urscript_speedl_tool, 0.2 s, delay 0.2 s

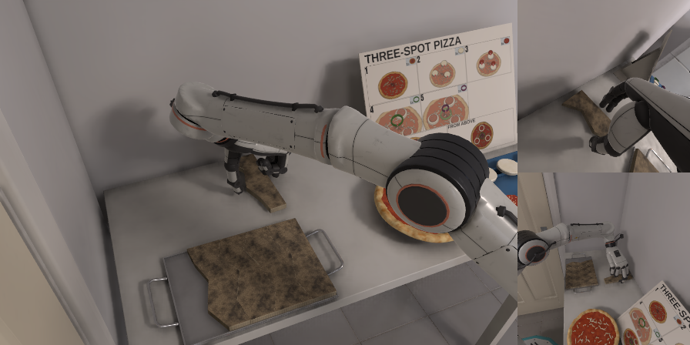R -15 694 741, 2 100 1, 79 -2 62, 77, tips 21 18 177, 33 116 178, 9 116 178, -14 57 94, -30 56 84. Base. Camera 726, -1 68 74, 100 1 0

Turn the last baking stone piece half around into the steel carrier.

speedl(in_tool([0.001, 0.001, 0.024, 0.00, 0.00, 0.00]), a=5)
rq_move(111)
set_thumb([0.000, 0.000, 0.000])
set_index([0.000, 0.000, 0.000])
set_middle([0.000, 0.000, 0.000])
set_ring([0.000, 0.000, 0.000])
set_little([0.000, 0.000, 0.000])
set_base([0.000, 0.000, 0.00])
